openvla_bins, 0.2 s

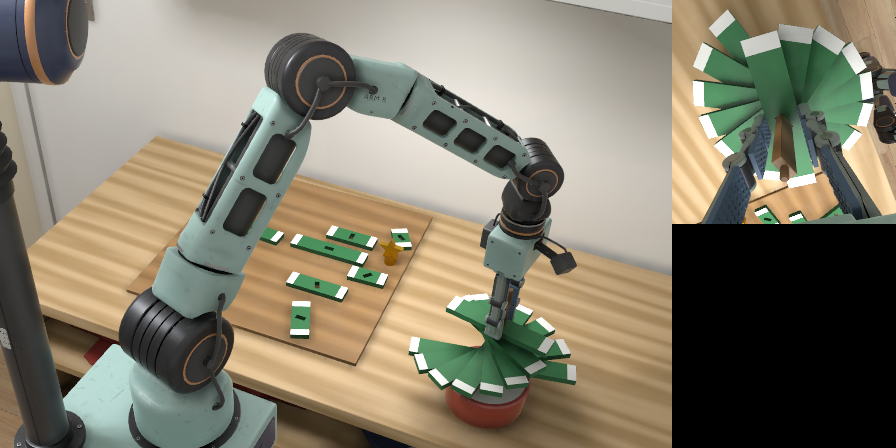R 258 147 1317, -4 79 61, -57 49 -67, 33. Base. Camera 1105, 4 -79 -61

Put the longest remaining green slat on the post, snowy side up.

128 133 132 128 128 128 42 128 128 128
